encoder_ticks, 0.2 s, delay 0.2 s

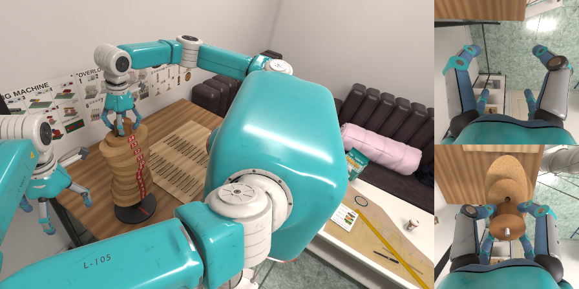R joints 89 26 -66 84 90 -96 -44, 457 -26 443, 0 1 -100, -48 88 0, 49, tips 0 -30 123, 32 0 123, 0 32 123, -31 0 123. L joints 74 66 -65 110 -87 90 -92, 435 265 417, 2 0 -100, -88 -48 -1, 107, tips 0 60 123, 60 0 123, 0 -60 123, -61 0 123. Torso joints 627. Base. Camera 58 477 917, 13 -75 -65, -95 -28 13
3056,2343,1295,2998,3075,952,1551,49,0,-30,123,32,0,123,0,32,123,-31,0,123,2894,2798,1304,3302,1053,3070,1007,107,0,60,123,60,0,123,0,-60,123,-61,0,123,627,0,0,2048

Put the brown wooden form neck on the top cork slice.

3063,2344,1301,2994,3082,943,1550,67,0,-40,123,41,0,123,0,41,123,-41,0,123,2895,2798,1304,3303,1053,3071,1007,107,0,60,123,60,0,123,0,-61,123,-60,0,123,627,0,0,2048
